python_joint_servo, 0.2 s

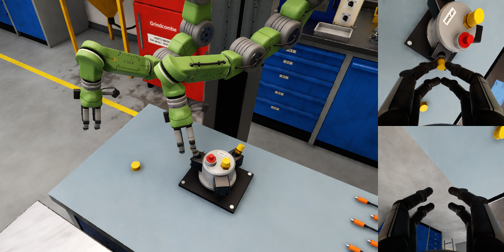R joints 48 -6 54 74 121 139 56, 379 -560 1022, 9 -23 -97, 93 35 0, 30, tips 18 -23 147, 18 23 147, -18 23 147, -18 -23 147. L joints -54 35 30 40 112 128 10, 495 -216 1022, 32 20 -93, 94 9 34, 12, tips 18 14 146, 18 -14 147, -18 -7 144, -18 7 144. Torso joints 803. Base. Camera 1096 -208 1684, -73 0 -69, -1 100 1
right.servo_j([0.833, -0.110, 0.951, 1.287, 2.116, 2.430, 0.974])
right.gripper.move(0.030)
right.move_thumb(0.018, -0.023, 0.147)
right.move_index(0.018, 0.023, 0.147)
right.move_middle(-0.018, 0.023, 0.147)
right.move_ring(-0.018, -0.023, 0.147)
left.servo_j([-0.945, 0.615, 0.518, 0.694, 1.952, 2.231, 0.178])
left.gripper.move(0.012)
left.move_thumb(0.018, 0.014, 0.146)
left.move_index(0.018, -0.014, 0.147)
left.move_middle(-0.018, -0.007, 0.144)
left.move_ring(-0.018, 0.007, 0.144)
torso.move(0.803)
base.move(0.000, 0.000, 0.000)

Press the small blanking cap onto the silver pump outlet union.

right.move_thumb(0.019, -0.023, 0.147)
right.move_middle(-0.018, 0.022, 0.146)
right.move_ring(-0.018, -0.022, 0.146)
left.servo_j([-0.942, 0.617, 0.515, 0.695, 1.955, 2.226, 0.180])
left.gripper.move(0.000)
left.move_thumb(0.018, 0.001, 0.141)
left.move_index(0.018, 0.004, 0.140)
left.move_middle(-0.018, 0.004, 0.139)
left.move_ring(-0.018, -0.004, 0.139)
